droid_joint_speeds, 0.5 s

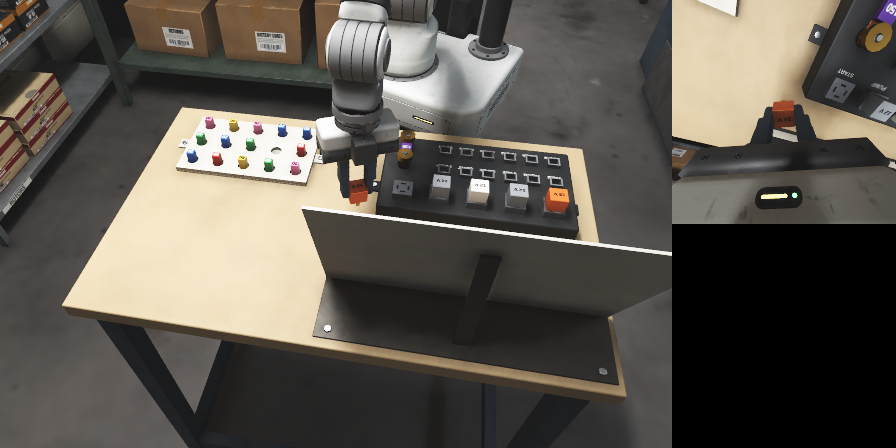R joints -18 19 116 2 41 -30, 508 149 100, 6 4 -100, -72 69 -2, 27. Torso joints 483. Base. Camera 1002 433 679, -54 -36 -76, -53 85 -2

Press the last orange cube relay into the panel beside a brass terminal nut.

[-0.23, -0.17, 0.20, -0.08, -0.07, 0.95, 1.00, 0.000, 0.000, 0.000, 0.000]
